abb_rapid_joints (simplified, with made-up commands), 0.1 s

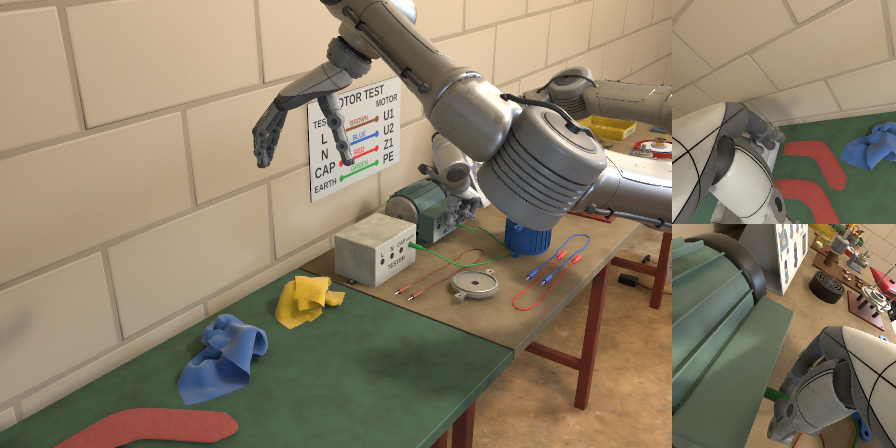R joints 78 49 -98 65 -106 83 -38, 688 -359 59, 14 6 -99, -21 -97 -8, 0, tips 18 41 121, 19 61 122, 7 48 68, -11 47 60. L joints 93 89 -61 87 -100 91 -135, 611 453 512, 0 0 -100, -89 -46 0, 104, tips 9 10 133, 25 -112 135, 6 -113 135, -11 -113 131. Torso joints 815. Camera 64 1250 833, 48 -77 -41, -85 -52 -2
T_ROB_R: MoveAbsJ [77.8,48.7,-97.8,64.8,-106.0,82.6,-38.0], v10, fine, tool0;
T_ROB_R: g_MoveTo 0.0;
T_ROB_R: Set_thumb [18.2,41.3,121.1];
T_ROB_R: Set_index [19.2,61.2,121.9];
T_ROB_R: Set_middle [7.2,48.4,67.7];
T_ROB_R: Set_ring [-10.9,47.0,60.1];
T_ROB_L: MoveAbsJ [92.6,89.4,-60.5,87.3,-100.5,90.7,-135.3], v10, fine, tool0;
T_ROB_L: g_MoveTo 103.7;
T_ROB_L: Set_thumb [8.8,9.9,133.1];
T_ROB_L: Set_index [24.9,-112.5,134.8];
T_ROB_L: Set_middle [6.5,-112.6,135.3];
T_ROB_L: Set_ring [-11.4,-113.2,131.3];
Set_torso [815.1];

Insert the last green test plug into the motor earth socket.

T_ROB_R: MoveAbsJ [77.7,47.6,-97.6,62.0,-105.9,82.2,-39.6], v150, fine, tool0;
T_ROB_R: Set_thumb [20.3,71.3,104.1];
T_ROB_R: Set_index [26.2,32.2,101.0];
T_ROB_R: Set_middle [7.3,48.1,68.4];
T_ROB_R: Set_ring [-10.9,47.1,60.1];
T_ROB_L: MoveAbsJ [92.6,89.1,-60.6,86.9,-100.6,90.6,-135.4], v20, fine, tool0;
